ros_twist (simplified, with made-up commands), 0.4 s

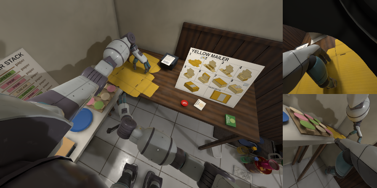R 385 248 763, 23 12 -97, 85 46 26, 119, tips 22 27 153, 37 177 120, 6 189 126. L 767 265 827, -9 3 -100, 2 100 3, 75, tips 21 -10 153, 30 -105 154, 6 -106 154. Base. Camera 114 24 1520, 51 18 -84, 34 -94 0

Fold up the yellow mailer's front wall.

right_twist: {linear: {x: 0.004, y: -0.002, z: -0.066}, angular: {x: 0.00, y: 0.00, z: 0.00}}
right_gripper: {position: 0.119}
right_thumb: {thumb_x: 0.000, thumb_y: 0.000, thumb_z: 0.000}
right_index: {index_x: 0.000, index_y: 0.000, index_z: 0.000}
right_middle: {middle_x: 0.000, middle_y: 0.000, middle_z: 0.000}
left_twist: {linear: {x: -0.001, y: 0.002, z: -0.015}, angular: {x: 0.00, y: 0.00, z: 0.00}}
left_gripper: {position: 0.075}
left_thumb: {thumb_x: 0.000, thumb_y: 0.000, thumb_z: 0.000}
left_index: {index_x: 0.000, index_y: 0.000, index_z: 0.000}
left_middle: {middle_x: 0.000, middle_y: 0.000, middle_z: 0.000}
cmd_vel: {linear: {x: 0.000, y: 0.000}, angular: {z: 0.000}}
